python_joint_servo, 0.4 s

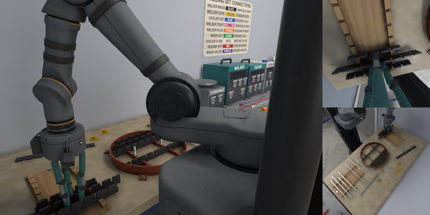R joints -33 -6 31 133 -5 18 5, 405 258 36, 0 0 -100, 50 -87 0, 29. Torso joints 792. Base. Camera -122 402 440, 72 -63 -30, -66 -75 -1
arm.servo_j([-0.580, -0.101, 0.545, 2.324, -0.085, 0.320, 0.084])
arm.gripper.move(0.029)
torso.move(0.792)
base.move(0.000, 0.000, 0.000)

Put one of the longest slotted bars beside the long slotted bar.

arm.servo_j([-0.580, -0.101, 0.547, 2.326, -0.083, 0.313, 0.086])
arm.gripper.move(0.000)
